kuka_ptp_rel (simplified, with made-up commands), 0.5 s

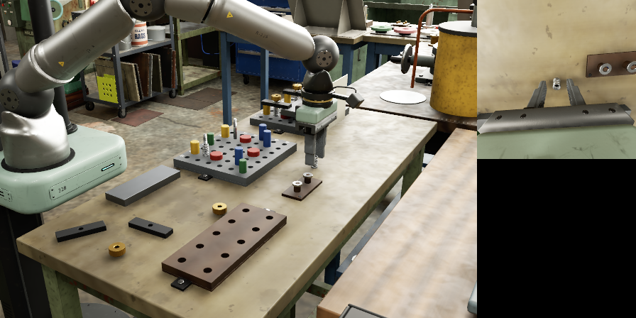R joints -14 51 24 70 -21 64 39, 614 292 28, 0 0 -100, 0 -100 0, 38. Torso joints 462. Base. Camera 1055 -666 483, -51 76 -40, 83 55 -2

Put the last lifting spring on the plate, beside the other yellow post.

PTP_REL {A1 -0.10, A2 0.00, A3 -0.12, A4 -0.04, A5 0.11, A6 0.01, A7 0.43}
GRIP(0.2)
